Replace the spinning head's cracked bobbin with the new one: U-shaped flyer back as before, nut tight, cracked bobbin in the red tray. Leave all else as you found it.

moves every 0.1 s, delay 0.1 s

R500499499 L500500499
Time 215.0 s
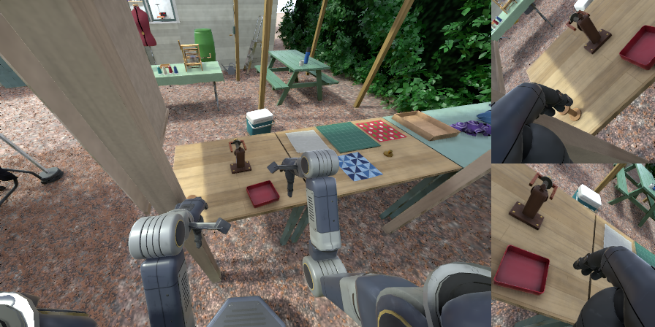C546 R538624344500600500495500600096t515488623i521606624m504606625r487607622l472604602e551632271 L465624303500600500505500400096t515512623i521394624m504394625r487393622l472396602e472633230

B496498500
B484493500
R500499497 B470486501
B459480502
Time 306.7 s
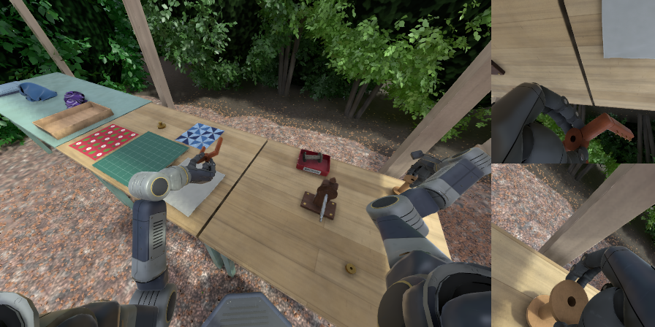C546 R670633353504600501553497585048t515516624i524578625m506579625r490541562l479540556e589599294 L462605355514500599446416507019t514471624i523438625m506436625r490457556l478458551e442635255

R466494484500487488500t502525495l500500498
R465495483501487487500r500500497l500500498
R465495483501487487500
R464495484501487487500r500501497l500500498
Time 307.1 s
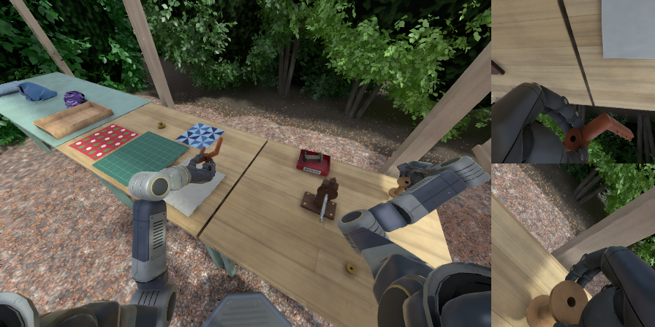C546 R657631346523597504536488593048t515515624i524577625m506578625r490541559l479541554e575614290 L463605355514500599446416507019t514471624i523438625m506436625r490457556l478458551e442635255

R464496484501487487500
R464497484500487487500
R465496484500487488500r499501499l500501499
R466496484501487488500
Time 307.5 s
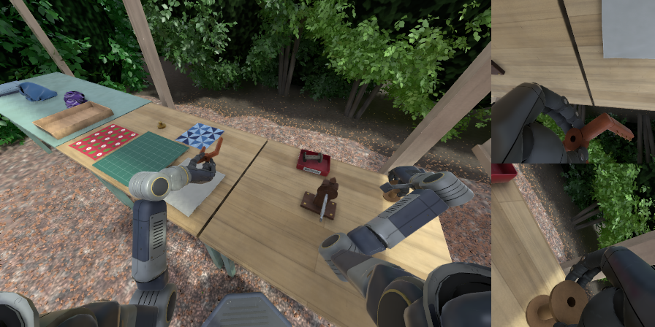C546 R642629340541591512513482597048t515515624i524577625m506578625r490541557l479541552e563627278 L463605355514500599446416507019t514471624i523438625m506436625r490457556l478458551e442635255

R465497484501487487500
R465497483501487487500
R466496483501487488500
R466496484501487488500
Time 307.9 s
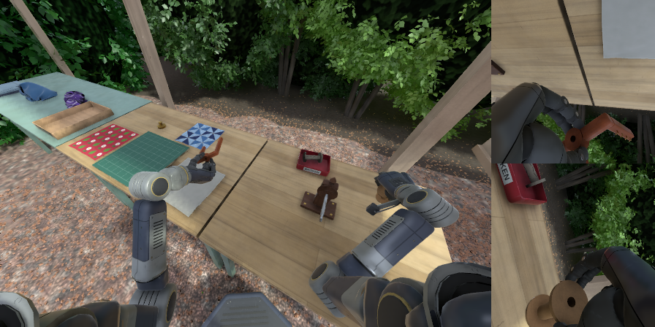C546 R627627333555581522490480597048t515515624i524577625m506578625r490542556l478542551e555635262 L463605355514500599446416507019t514471624i523438625m506436625r490457556l478458551e442635255

R466497484501487487500
R467497483501487487500
R468497484500488488500
R471497485500489489500
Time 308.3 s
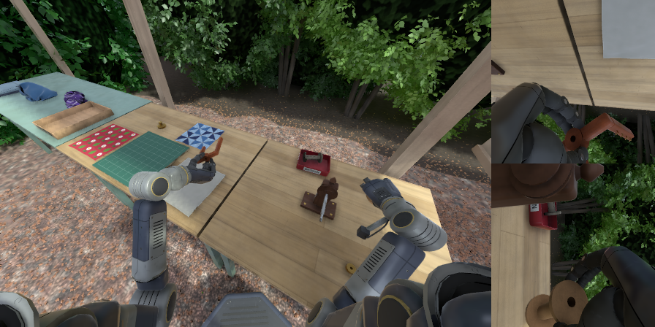C546 R612625327564568535467483593048t515515624i524577625m506578625r490542556l478542551e548638242 L463605355514500599446416507019t514471624i523438625m506436625r490457556l478458551e442635255

R478498489501491492500
R486499493501494495500
R493500496500497497500
hold
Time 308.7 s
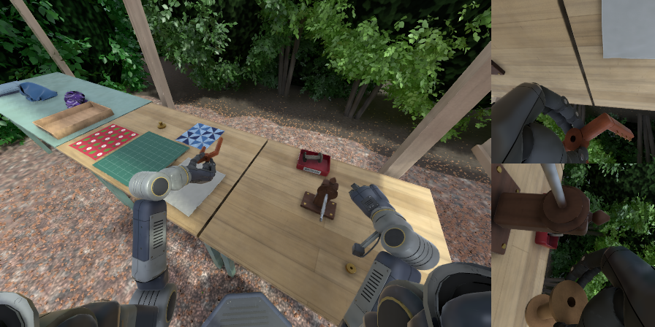C546 R602624323567559545453488587048t515515624i524577625m506578625r490542556l478542551e545636228 L463605355514500599446416507019t514471624i523438625m506436625r490457556l478458551e442635255

hold
hold
hold
R501499499
R502500499
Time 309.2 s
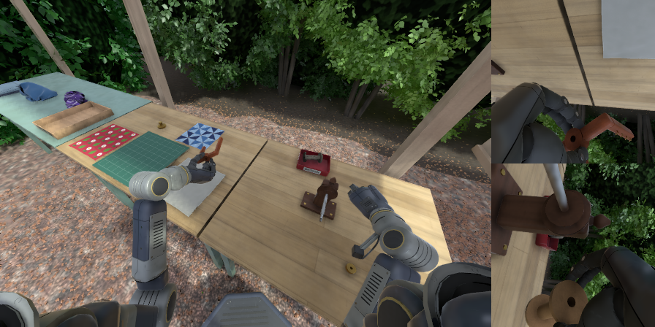C546 R602624323567559545452488587048t515515624i524577625m506578625r490542556l478542551e545636227 L463605355514500599446416507019t514471624i523438625m506436625r490457556l478458551e442635255

hold
hold
hold
B496498496
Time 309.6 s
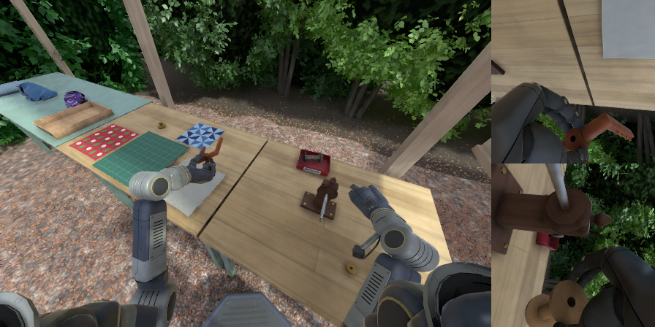C546 R602624323567559545452489587048t515515624i524577625m506578625r490542556l478542551e545636227 L463605355514500599446416507019t514471624i523438625m506436625r490457556l478458551e442635255

B485492486
Lt502486496m500509496 B472484473
B463479463
B461479462
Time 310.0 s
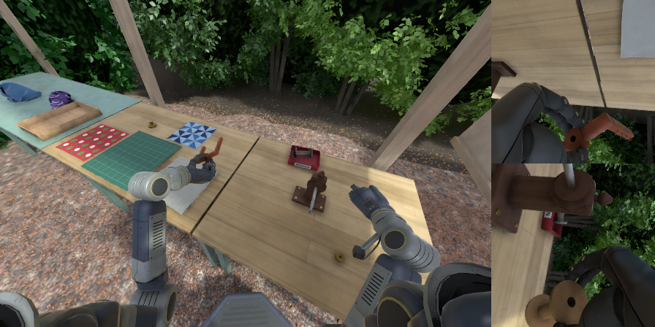C546 R603623322567559545452489587048t515515624i524577625m506578625r490542556l478542551e545636227 L463605354514500599446416508019t515471624i523438625m506436625r490457556l478458551e442635254

B467482468
B480489481
B491498491
B487505487
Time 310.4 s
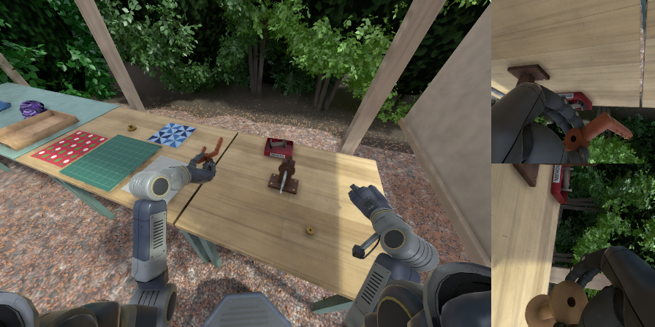C545 R601624324567559546452488587048t515515624i524577625m506578625r490542556l478542551e543636230 L462604356513499599447416507019t515471624i523438625m506436625r490457556l478458551e440635258

B473510474
B462512465
Lt500485496i498507498 B461510465
Lt500486496 B471506474
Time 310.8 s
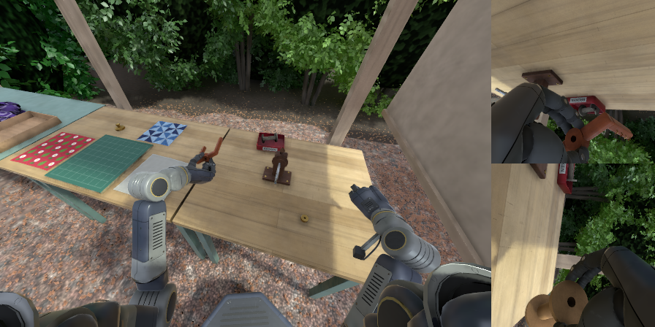C546 R603624322567559545452489587048t515515624i524577625m506578625r490542556l478542551e545636229 L463604354514500599446416507019t515471624i523438625m506436625r490457556l478458551e442635256

B487504488
Li499506498m500508497 B498510490
B501524479
B499536468
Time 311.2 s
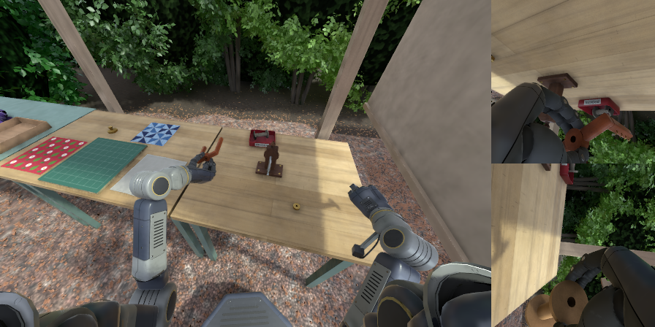C546 R602625323567559545452488587048t515515624i524577625m506578625r490542556l478542551e544636227 L462605355514500599447416508019t515471624i523438625m506436625r490457556l478458551e441635255

B497539466
B496531474
B497515487
hold
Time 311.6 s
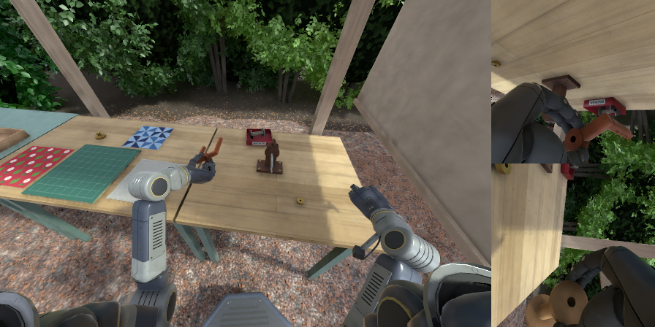C546 R603623323568558545452489587048t515515624i524577625m506578625r490542556l478542551e548636228 L463605355514499599445416507019t514471624i523438625m507436625r490457556l478458551e446635256

hold
hold
hold
hold
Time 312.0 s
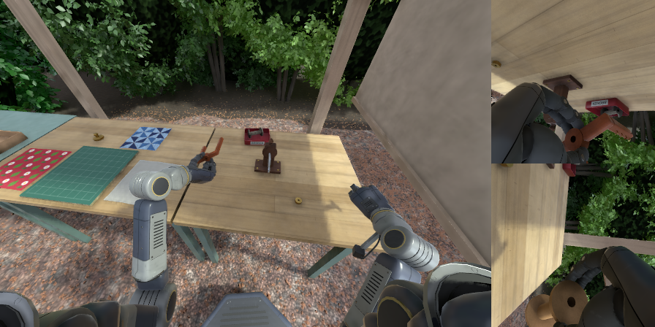C546 R602624323567559545452488587048t515515624i524577625m506578625r490542556l478542551e543636227 L462605355514500599446416507019t514471624i523438625m507436625r490457556l478458551e441635255

hold
hold
hold
hold
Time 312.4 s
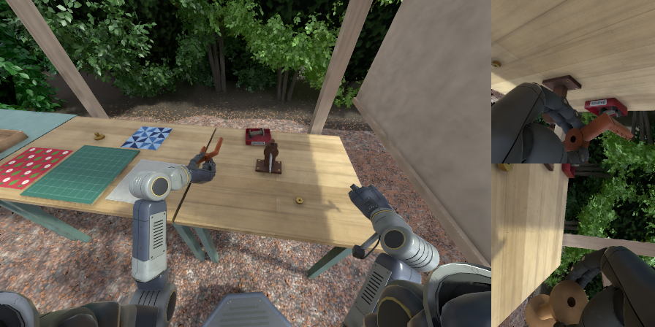C546 R602624323567559545452489587048t515515624i524577625m506578625r490542556l478542551e545636227 L463605355514500599446416507019t514471624i523438625m507436625r490457556l478458551e442635255

R494500499500498498500
R487500499501496496500
R479501500501493492500
R472502501501490489500
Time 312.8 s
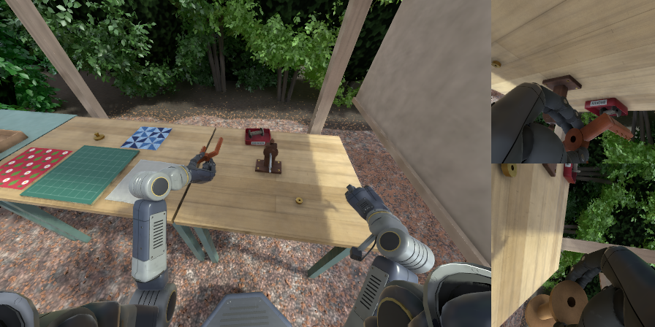C546 R599624323568556548448490585048t515515624i524577625m506578625r490542556l478542551e544635224 L463605355514500599446416507019t514471624i523438625m507436625r490457556l478458551e442635255

R467503501501488488500
R465504502501487487500
R465504502501487487500
R466503502501487487500
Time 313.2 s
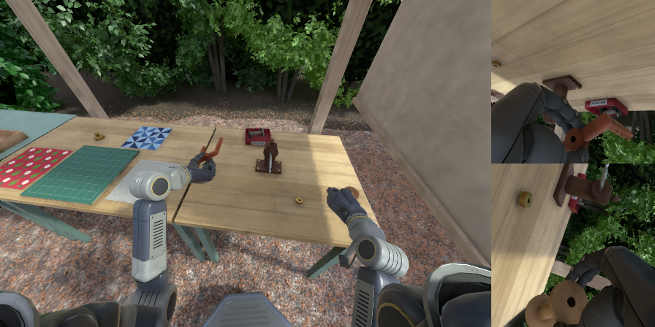C546 R584625325567542561432501573048t515515624i524577625m506578625r490542556l478542551e545631210 L463605355514500599446416507019t514471624i523438625m507436625r490457556l478458551e442635255

R466503502501487487500
R465503502501487488500
R465503502501488488500
R466503501501488487500
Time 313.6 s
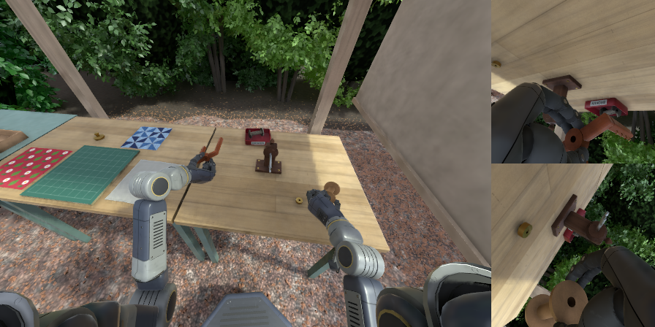C546 R568626327560529574420515559048t515515624i524577625m506578625r490542556l478542551e549627202 L463605355514500599446416507019t514471624i523438625m507436625r490457556l478458551e442635255

R466503501502487487500
R466503502501487487500
R466504503501487487500
R466503503501487487500e507503505
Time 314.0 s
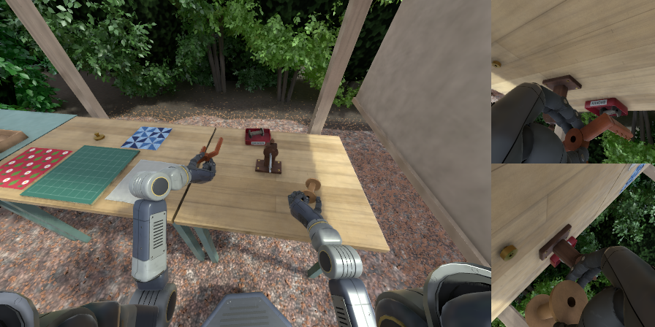C546 R553627328549516585415531543048t515515624i524577625m506578625r490542556l478542551e554625200 L463605355514500599446416507019t514471624i523438625m507436625r490457556l478458551e442635255

R467503502501487488500e505504507
R467503502501487488500e507505509
R467503502501487487500
R467502502501488487500
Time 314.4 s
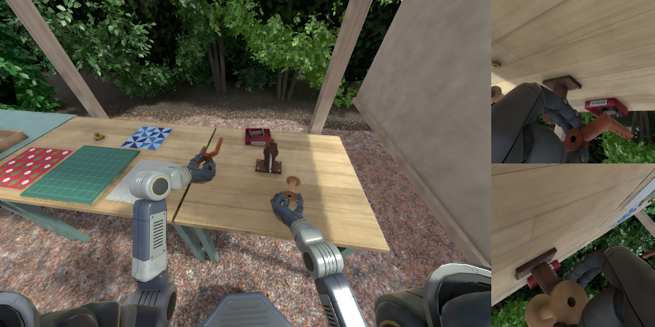C546 R537629330534506594416547527048t515515624i524577625m506578625r490542556l478542551e557627202 L463605355514500599446416507019t514471624i523438625m507436625r490457556l478458551e442635255

R468503502501488488500
R471502503501489489500
R478501502500491492500
R486500500500494495500
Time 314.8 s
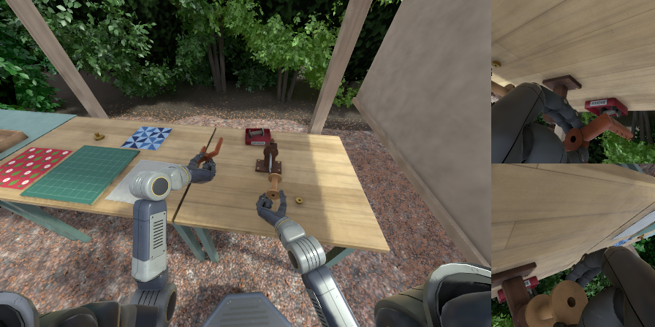C546 R523630332518500598423562514048t515515624i524577625m506578625r490542556l478542551e559630209 L463605355514500599446416507019t514471624i523438625m507436625r490457556l478458551e442635255

R494500499
R498500499500499499500
hold
hold
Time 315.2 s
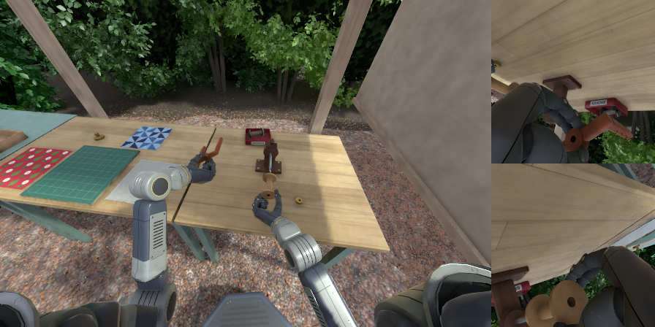C546 R520630332514500599424565510048t515515624i524577625m506578625r490542556l478542551e560631211 L463605355514500599446416507019t514471624i523438625m507436625r490457556l478458551e442635255

R501499502
R502499504
R503500508501499500500
R503500511501498500500
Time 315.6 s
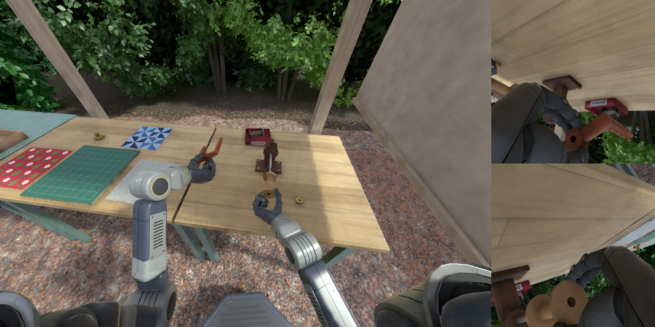C546 R521630334513500599424565510048t515515624i524577625m506578625r490542556l478542551e560631213 L463605355514500599446416507019t514471624i523438625m507436625r490457556l478458551e442635255

R503499512
R503499513
R502500513
R502499513
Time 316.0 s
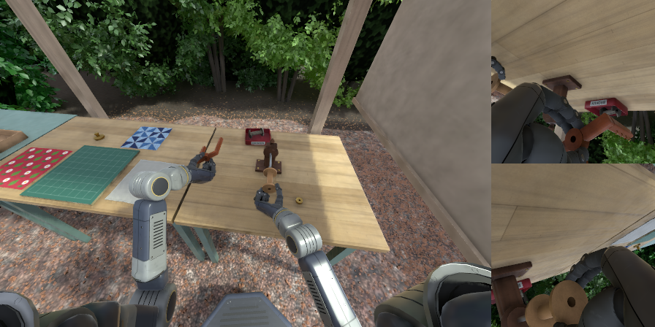C546 R522630340512499599424564510048t515515624i524577625m506578625r490542556l478542551e558633218 L463605355514500599446416507019t514471624i523438625m507436625r490457556l478458551e442635255

R503499514
R502499515
R503500517
R503499520
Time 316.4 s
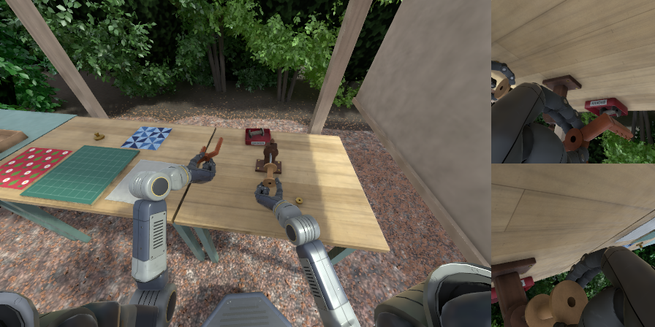C546 R523630347512499599424564509048t515515624i524577625m506578625r490542556l478542551e556636224 L463605355514500599446416507019t514471624i523438625m507436625r490457556l478458551e442635255

R503499523
R504499525
R504499526
R504499525
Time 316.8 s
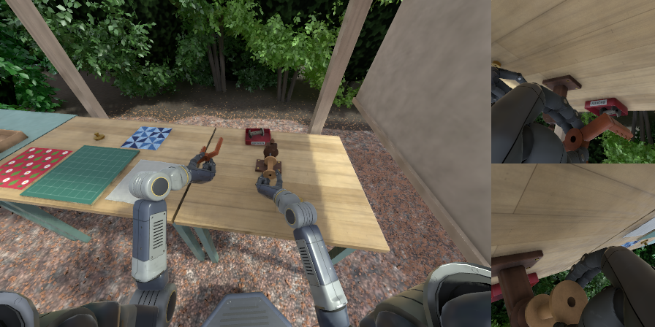C546 R525630358512499599424564509048t515515624i524577625m506578625r490542556l478542551e552637234 L463605355514500599446416507019t514471624i523438625m507436625r490457556l478458551e442635255

R503499521
R503499515
R502499509
R501499505
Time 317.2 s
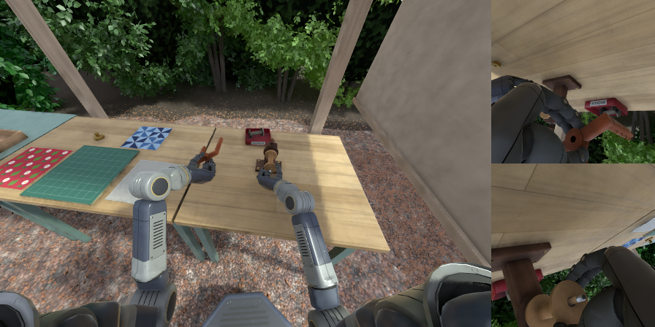C546 R526630366512499599424564509048t515516624i524577625m506578625r490542556l478542551e550638243 L463605355514500599446416507019t514471624i523438625m507436625r490457556l478458551e442635255

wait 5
Rt501513498i499494499m500494499
Rt500499500i500499500m500499500
Rt500498500i500501500m500501500
Rt500497500i500503500m500503500
Rt500497500i500504500m500504500
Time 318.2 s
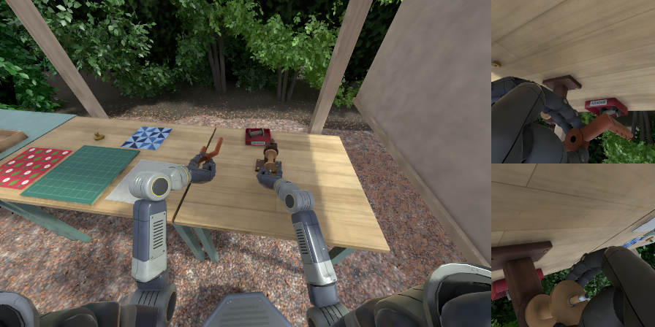C546 R526630367512499599424564509051t515513624i524579625m506579625r490542556l478542551e549638244 L463605355514500599446416507019t514471624i523438625m507436625r490457556l478458551e442635255

Rt500493500i500507500m500508500r500499502l500499501
Rt500495500i499506500m500505500r501497503l500499504
R500500499r500499506l500499503 Lt499486496
Ri500501500l501499505
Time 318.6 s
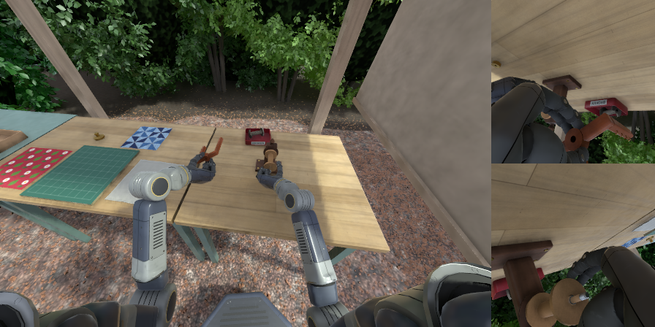C546 R526630367512499599424564510063t515508624i524585626m507586625r490541558l478541552e549638245 L463605355514500599446416507019t514471624i523438625m507436625r490457556l478458551e442635255

Rr500500504
R500500495r500500502l500500503
R499500489r500500502l500500502 Lt502486496m499509496
R497499480r500500502
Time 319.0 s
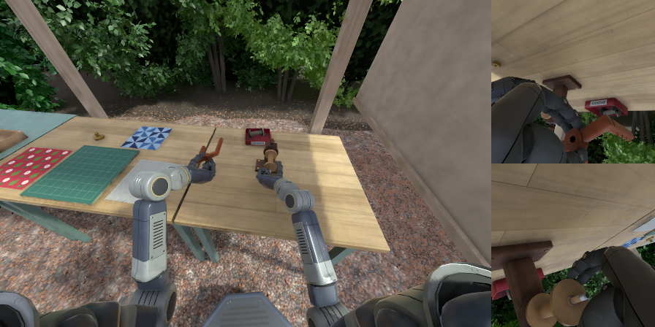C546 R526630367512499599424564510065t515507624i524586626m507587625r490540563l478540557e550638244 L463605355514500599446416507019t513471624i523438625m507436625r490457556l478458551e442635255

R497500471499501501500r500500502l501499502
R498500471497503503500r500500502
R502501478495505506500
R506503487492507509500
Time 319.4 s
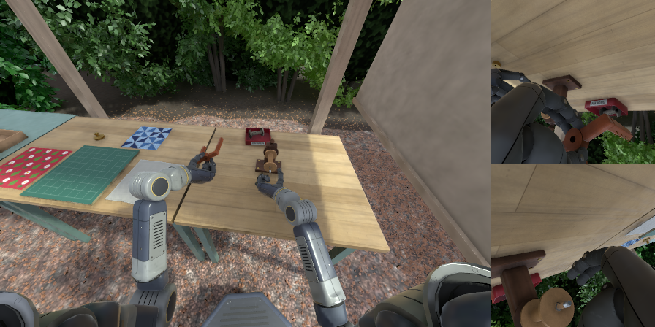C546 R525630356514502599423563510065t515507624i524586626m507587625r490540566l479539559e552637235 L463605355514500599446416507019t514471624i523438625m506436625r490457556l478458551e442635255

R508504493490509511500
R509504496490510511500
R509504497490510511500
R510503497490510511500
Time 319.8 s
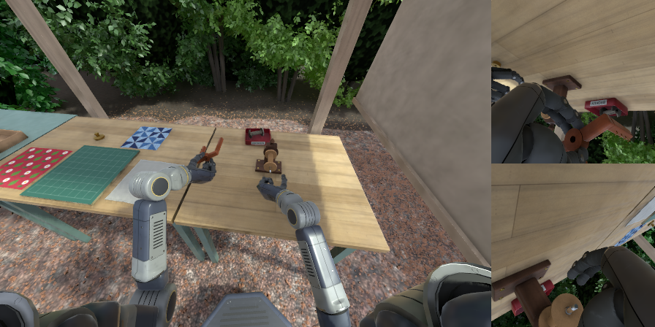C546 R529633352525518595415552512065t515507624i524586626m507587625r490540566l479539560e552637234 L463605355514500599446416507019t514471624i523438625m506436625r490457556l478458551e442635255

R510503497489510511500
R510503497489510512500 L503500498
R510503497490510512500 L507501496500500502500
R510503497490510511500 L514504492501500504500
